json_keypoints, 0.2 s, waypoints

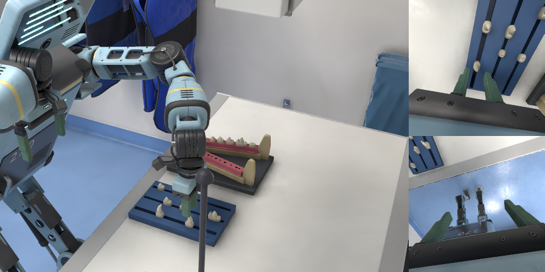R 271 -125 296, 0 0 -100, 0 -100 0, 110. L 577 44 84, 0 1 -100, -3 100 1, 30. Base. Camera 1052 -907 1015, -35 76 -55, 90 44 3
{"right": {"points": [271.4, -125.3, 416.2, 271.4, -60.3, 296.2, 271.4, -190.3, 296.1]}, "left": {"points": [576.5, 43.0, 204.3, 575.7, 68.6, 84.4, 577.4, 18.8, 84.2]}, "base": [0.0, 0.0, 0.000]}

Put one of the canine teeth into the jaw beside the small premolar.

{"right": {"points": [271.3, -125.4, 416.2, 271.3, -60.3, 296.2, 271.3, -190.3, 296.2]}, "left": {"points": [576.5, 43.2, 204.5, 575.9, 68.6, 84.6, 577.5, 18.8, 84.4]}, "base": [0.2, 0.0, 0.000]}
